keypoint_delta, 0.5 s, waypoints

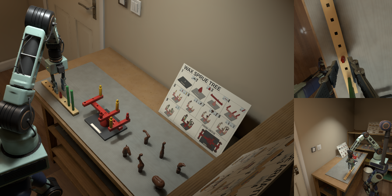R -383 1069 1345, 1 100 0, 75 -1 66, 30. Base. Camera 1164, 5 63 77, 100 -8 0

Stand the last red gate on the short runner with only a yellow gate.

R500537500496501497503501503 B500500500
